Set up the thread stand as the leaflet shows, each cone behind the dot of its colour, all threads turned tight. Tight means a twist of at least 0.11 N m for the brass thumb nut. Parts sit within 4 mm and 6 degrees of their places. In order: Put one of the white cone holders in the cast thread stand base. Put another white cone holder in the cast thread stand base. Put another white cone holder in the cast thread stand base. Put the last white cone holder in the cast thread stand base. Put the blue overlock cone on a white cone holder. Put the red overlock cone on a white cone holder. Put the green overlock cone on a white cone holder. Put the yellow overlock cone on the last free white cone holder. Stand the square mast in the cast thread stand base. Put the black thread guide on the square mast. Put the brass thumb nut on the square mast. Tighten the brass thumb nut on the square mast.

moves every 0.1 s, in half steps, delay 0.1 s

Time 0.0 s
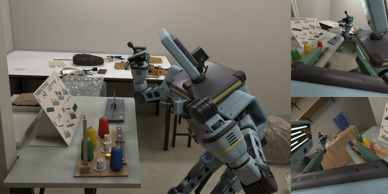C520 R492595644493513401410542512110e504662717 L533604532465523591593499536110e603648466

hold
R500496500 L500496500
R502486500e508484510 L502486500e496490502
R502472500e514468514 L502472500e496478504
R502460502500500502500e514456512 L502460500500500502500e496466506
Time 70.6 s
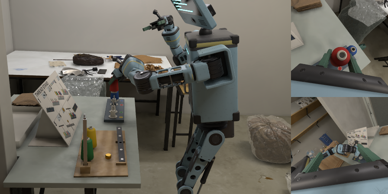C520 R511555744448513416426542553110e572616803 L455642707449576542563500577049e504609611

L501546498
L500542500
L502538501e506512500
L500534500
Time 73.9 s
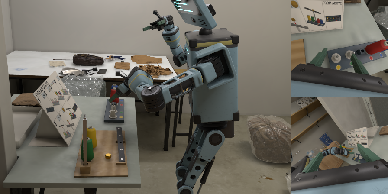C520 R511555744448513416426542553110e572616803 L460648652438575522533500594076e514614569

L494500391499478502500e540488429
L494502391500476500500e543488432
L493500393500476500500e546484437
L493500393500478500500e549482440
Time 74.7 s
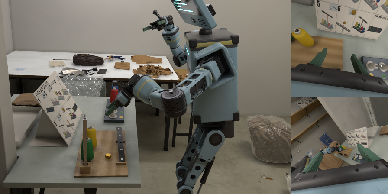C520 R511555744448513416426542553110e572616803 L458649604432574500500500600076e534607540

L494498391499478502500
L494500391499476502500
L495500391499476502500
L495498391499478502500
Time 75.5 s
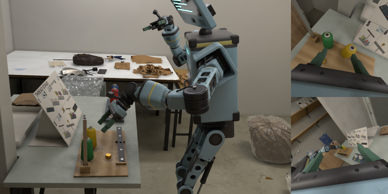C520 R511555744448513416426542553110e572616803 L457648556435573477467500594076e554598526

L498498441500486500500
L500500468
hold
hold
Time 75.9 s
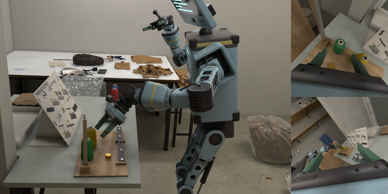C520 R511555744448513416426542553110e572616803 L456648545437572472459500591076e557594525

hold
L485516495
L472532489
L465542484
L461540483499500502500
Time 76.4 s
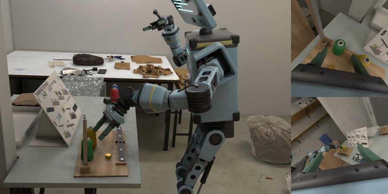C520 R511555744448513416426542553110e572616803 L453651544437573472459500591076e555596526

L463540484
L465540484
L467538485
L473530487
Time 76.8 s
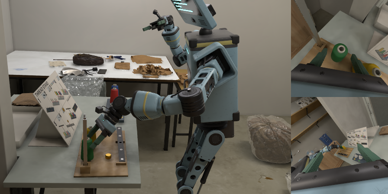C520 R511555744447513416426542553110e572616803 L445660540437572472459500591076e549602529

L484516493
hold
hold
L502500501
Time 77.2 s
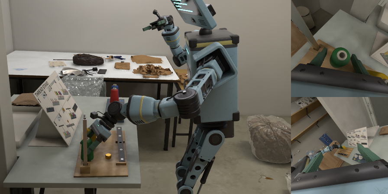C520 R511555744448513416426542553110e572616803 L441664538437572472459500591076e547604531

L500500500500500500460
L500500500500500500460
L500500500500500500460
L500500500500500500460
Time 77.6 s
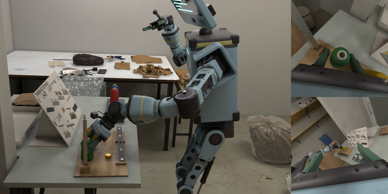C520 R511555744448513416426542553110e572616803 L441664538437572472459500591055e547604531

L500500500500500500490
L500500500500500500490
L500496500500500500490
L500480500
L500458500
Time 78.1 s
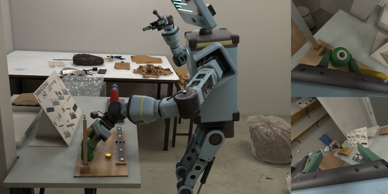C520 R511555744448513416426542553110e572616803 L442664538437572472459500591047e547604531

L499444502500506500500
L500434506500512500500
L500422519500520500500
L503414537500526500500
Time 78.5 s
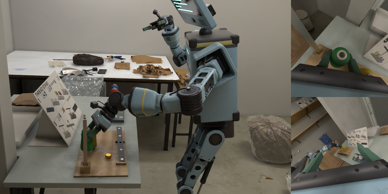C520 R511555744448513416426542553110e572616803 L441651540435572476465500594047e549600529

L505420556500528500500
L507434574500530500500
L508452591500530500500e491484501
L511468602500530500500
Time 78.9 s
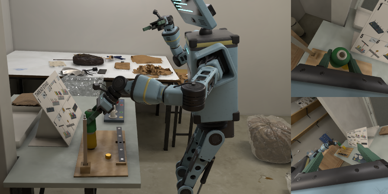C520 R511555744448513416426542553110e572616803 L443635553431572490486500599047e551595527

L512482607500530500500
L513492609500530500500
L512498611502530501500
L515502610502530501500
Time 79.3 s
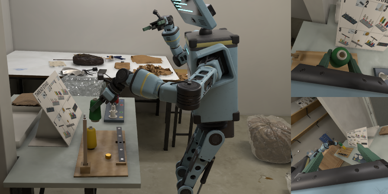C520 R511555744448513416426542553110e572616803 L445631577431572506508500600047e547595529

L515502610501530498500
L513504609501530498500e460510527
L513504609500530500500e459508529
L515504610500530500500e458512533
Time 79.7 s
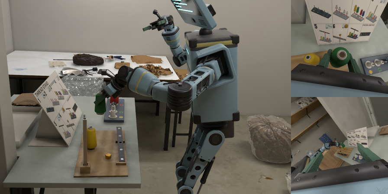C520 R511555744448513416426542553110e572616803 L448632601434572521531500595047e539598534

L515508610500530500500e456516538
L515508608502530501500e457516541
L515508608502530501500e456516545
L515510608500530500500e454516550
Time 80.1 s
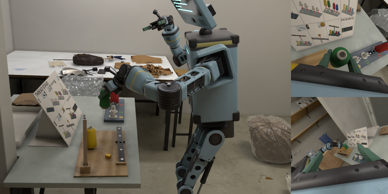C520 R511555744448513416426542553110e572616803 L451634625441572536552500586047e529601542

L513512607500530500500e455516555
L515512608500530500500e457514560
L515514608500530500500e459512562
L516510606502530501500
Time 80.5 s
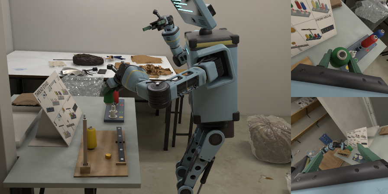C520 R511555744447513416426542553110e572616803 L454637649451572548570500572047e519604554

L516512606500530500500
L515510602500530500500
L513508582500524500500
L509506557500516500500
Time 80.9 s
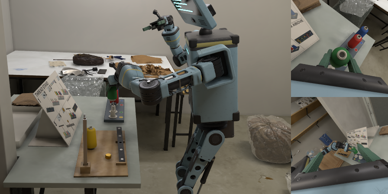C520 R511555744448513416426542553110e572616803 L457639672463572558584500554047e511607569

L505502529502510501500
hold
L501500498
hold
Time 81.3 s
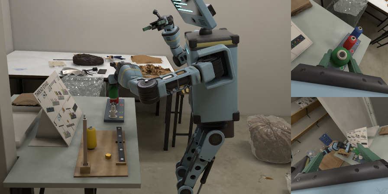C520 R511555744448513416426542553110e572616803 L457640677466572561587500549047e509608575

L500504500
L503522499498500499500
L503542497
L501548498
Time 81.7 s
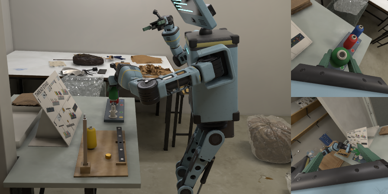C520 R511555744448513416426542553110e572616803 L458643677466573560587500549047e509608575

L501546498
L500540500e504512501
L500538500
L500532500
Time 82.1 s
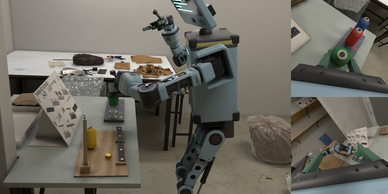C520 R511555744448513416426542553110e572616803 L458653677466573560587500549047e511613575

L503532499
L502526501
L500520500
L500510500
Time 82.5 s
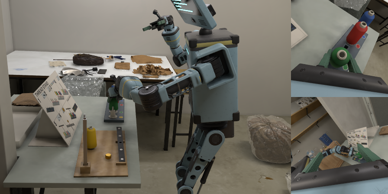C520 R511555744448513416426542553110e572616803 L458659677466573560587500549047e512616576

hold
hold
L500502500501500498517
hold
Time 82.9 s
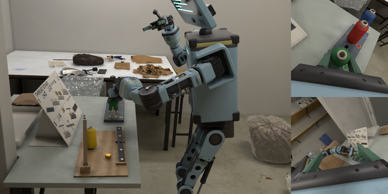C520 R511555744448513416426542553110e572616803 L458660677466572560587500549047e512616576

hold
hold
L500498500
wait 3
L506484487500500500512
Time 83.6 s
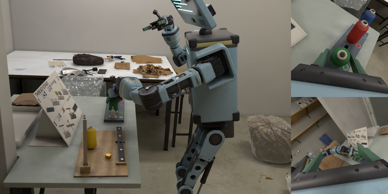C520 R511555744448513416426542553110e572616803 L458660677467573560587499549064e512616576

L515468473
L517462466
L517462466500498500500
L516458465498494499500
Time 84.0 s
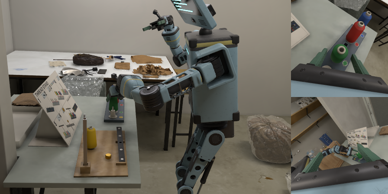C520 R511555744448513416426542553110e572616803 L460655672467572560587499549076e513614570

L516458459498486499500
L513462439500476500500
L507468420500468500500
L499480407500462500500e536484440
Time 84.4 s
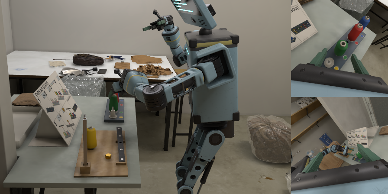C520 R511555744448513416426542553110e572616803 L464646662460573556581500558076e517611561

L492490403500462500500
L489498400500462500500
L489502400499462497500
L487504399499462497500
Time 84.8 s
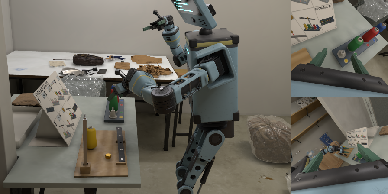C520 R511555744448513416426542553110e572616803 L463643641446573542561500579076e526608548

L485506398500462500500
L487508397500462500500e540486460
L487508397500462500500e539482464
L485508396498462499500e537486470
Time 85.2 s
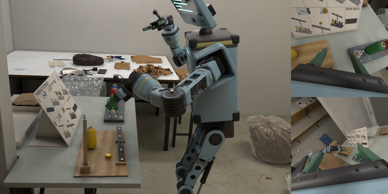C520 R511555744448513416426542553110e572616803 L460644618437573525536499593076e535606539

L487508397498462499500e536486474
L487510397498462499500e533488477
L487510397500462500500e530488478
L489508398500462500500e525488483
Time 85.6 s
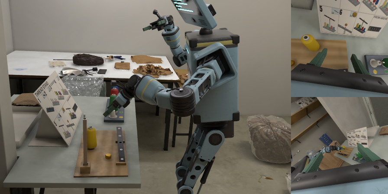C520 R511555744448513416426542553110e573616803 L458646596432573506508500600076e543603533

L490508402498462499500
L491506417498468499500
L493506437500476500500
L497502465
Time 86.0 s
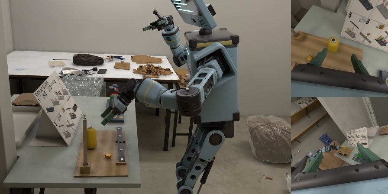C520 R511555744448513416426542553110e572616803 L456647575433574487481500598076e548601529

L499500489500496500500
hold
hold
hold
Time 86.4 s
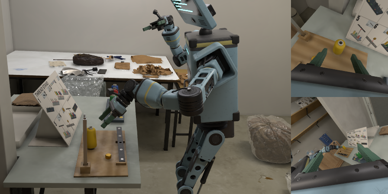C520 R511555744448513416426542553110e572616803 L456648570434573484475500597076e549601529

hold
L486516498
L473532493
L465542491
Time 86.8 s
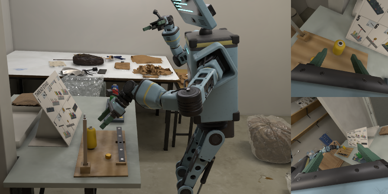C520 R511555744448513416426542553110e572616803 L453650570434574484476500597076e548601529

L463542490
L463542490
L465538491499500502500
L467536491
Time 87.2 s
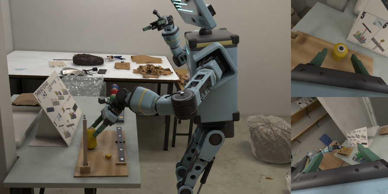C520 R511555744448513416426542553110e572616803 L445659568434574484475500597076e544606533

L473530493
L484518497
hold
hold
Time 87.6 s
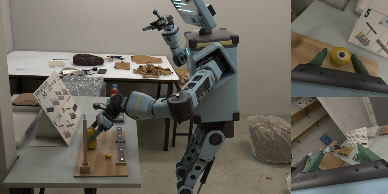C520 R511555744448513416426542553110e572616803 L441665567434573484476500597076e541610536

hold
L501500498500500500460
L500500500500500500460
L500500500500500500460
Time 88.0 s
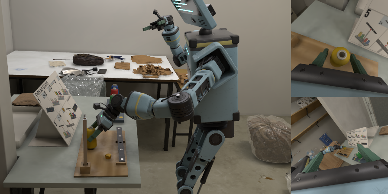C520 R511555744448513416426542553110e572616803 L441664566434573483476500597062e541610536

L500500500500500500460
L500500500500500500490
L500500500500500500490
L500496500500500500490
L500478500e497484497
L500458500
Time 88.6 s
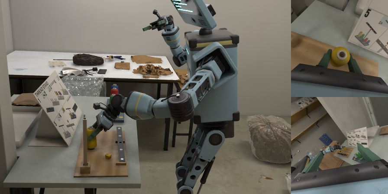C520 R511555744448513416426542553110e572616803 L441664567434573483476500597049e541610536

L501444504500510500500
L502440513500520500500
L505436531500528500500
L511442550500534500500
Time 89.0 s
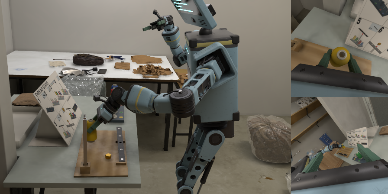C520 R511555744448513416426542553110e572616803 L441653568433573488483500598049e542604533

L514450566500536500500
L519462578500538500500
L519474584500538500500
L518482588500536500500
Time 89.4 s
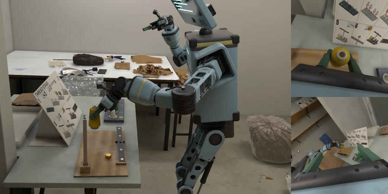C520 R511555744448513416426542553110e572616803 L444642581432573506509500600049e543600532

L517488590502536501500e479498512
L518494592503538499500
L518498592501538498500
L518500592500538500500
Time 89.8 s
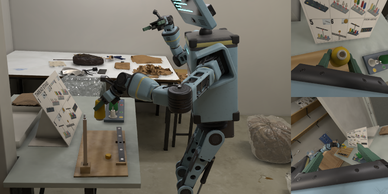C520 R511555744448513416426542553110e572616803 L448640601437573525537500593049e539601535

L519500590500536500500
L520498588500536500500
L518498588502536501500e465504531
L517500590502538501500e464502534
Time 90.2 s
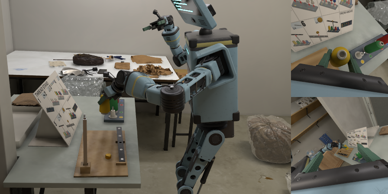C520 R511555744448513416426542553110e572616803 L452640621446573542561500579049e532603541

L520502588500538500500
L520500588500536500500
L522502587501536498500
L521500585501536498500
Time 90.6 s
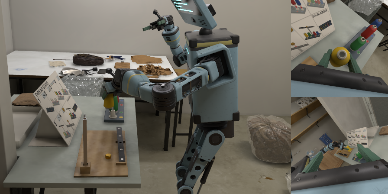C520 R511555744448513416426542553110e572616803 L455640641460573555581500559049e523604549

L517498571500530500500
L514498555500524500500
L507500530500514500500
L503500509
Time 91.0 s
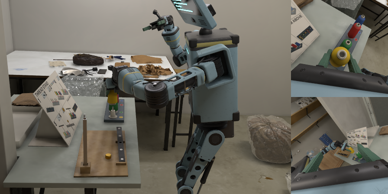C520 R511555744448513416426542553110e572616803 L459640657475573563592499539049e516606559

hold
hold
hold
hold
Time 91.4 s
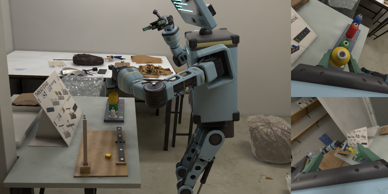C520 R511555744448513416426542553110e572616803 L459640658476573563593499537049e516606560

L499522497
L499546497
L501552498
L500544500
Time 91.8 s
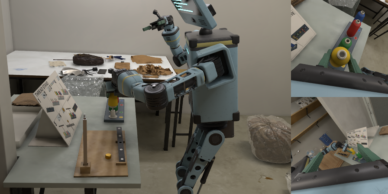C520 R511555744448513416426542553110e572616803 L459647658476573563593499537049e517608560

L500540500
L500538500
L500534500
L502532501
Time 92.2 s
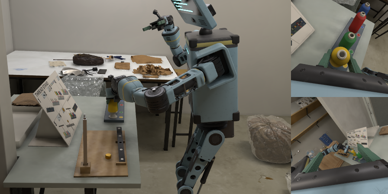C520 R511555744448513416426542553110e572616803 L459655658476573563593499537049e518613561

L500524500
L500518500
hold
hold
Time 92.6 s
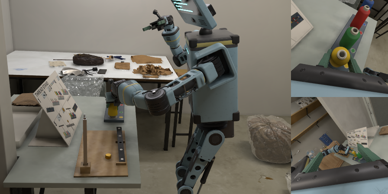C520 R511555744448513416426542553110e572616803 L459660658476573563593499537049e519615562

hold
L500502500500500500516
hold
hold
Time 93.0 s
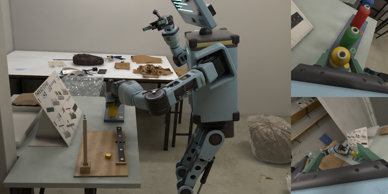C520 R511555744448513416426542553110e572616803 L459660658475573563593499537064e519615561

hold
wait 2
L505484485e503484484
L511468472
L514460464
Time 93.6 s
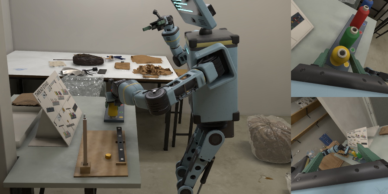C520 R511555744448513416426542553110e572616803 L460658656475573563593499537065e519614560

L513462466
L510466470
L505474470500496500500
L500480454500488500500
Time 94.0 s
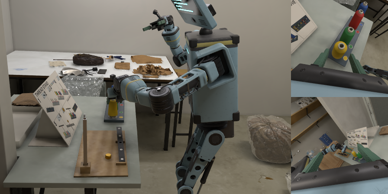C520 R511555744448513416426542553110e572616803 L463650648475573563593499537065e522610553

L497482432502480501500
L494482410502474501500
L490482396502470501500
L488482389502468501500
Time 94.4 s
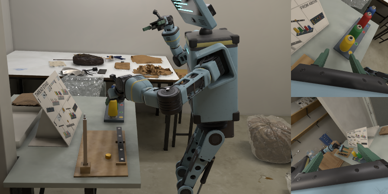C520 R511555744448513416426542553110e572616803 L462646632464573559585499552065e530606543

L488482387502468501500
L490482387500468500500e560464452
L490480389499468502500e558462458
L488480387501468503500
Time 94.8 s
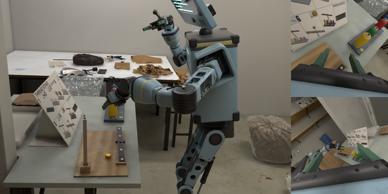C520 R511555744448513416426542553110e572616803 L460642607451572549570499571065e544600532

L488482387501468503500
L489482385500468500500
L491482386500468500500
L491482386501466503500
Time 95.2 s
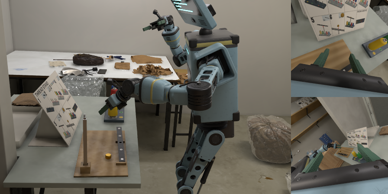C520 R511555744448513416426542553110e572616803 L458638582439571536551499586065e556593525

L491482386501466503500
L492482384499468502500
L491482386499468502500
L493482386499468502500
